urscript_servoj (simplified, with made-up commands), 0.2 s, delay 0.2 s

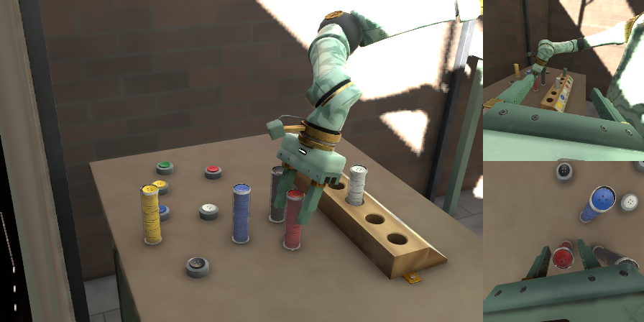R joints 69 39 -79 96 -153 87 27, 546 -186 80, 34 4 -94, 11 -99 0, 52. L joints 0 50 -5 133 -76 59 -85, 333 126 269, 14 -99 -7, -99 -13 -10, 110. Torso joints 360. Base. Camera 988 420 562, -43 -77 -46, -88 48 2
right: servoj([1.2012, 0.6781, -1.3732, 1.6748, -2.6618, 1.5236, 0.4625])
right: rq_move(136)
left: servoj([-0.0067, 0.8648, -0.0906, 2.3143, -1.3196, 1.0292, -1.4757])
left: rq_move(0)
set_torso([0.360])
set_base([0.000, 0.000, 0.0000])

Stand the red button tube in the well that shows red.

right: servoj([1.2014, 0.6787, -1.3735, 1.6764, -2.6618, 1.5249, 0.4631])
right: rq_move(207)
